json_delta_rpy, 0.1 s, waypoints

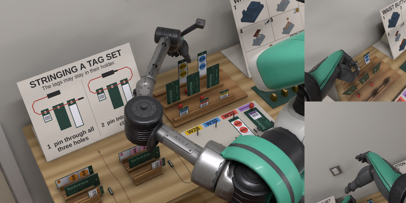R 457 -237 1324, 80 49 -34, 59 -75 31, 96, tips 15 -12 123, 21 106 124, 4 106 125, -13 107 122, -28 104 102. L 554 -147 1023, -21 -30 -93, -83 56 1, 0, tips 15 -37 122, 17 -54 123, 6 -44 73, -10 -40 65, -21 -39 58. Camera -266 766 1995, 54 -49 -69, -71 -70 -7

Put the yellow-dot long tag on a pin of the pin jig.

{"right": {"position": {"x": 0.0, "y": 0.1, "z": 0.0}}, "left": {"position": {"x": 33.0, "y": 0.2, "z": -3.3}, "rotation": {"roll": -0.3, "pitch": 1.8, "yaw": 9.4}, "grip": 0.07, "thumb": {"thumb_x": -0.5, "thumb_y": 6.4, "thumb_z": 1.9}, "index": {"index_x": -1.5, "index_y": -9.1, "index_z": 2.8}, "middle": {"middle_x": 0.0, "middle_y": -0.1, "middle_z": 1.6}, "ring": {"ring_x": -0.1, "ring_y": 0.2, "ring_z": 1.6}, "little": {"little_x": 0.1, "little_y": 0.0, "little_z": 0.9}}}
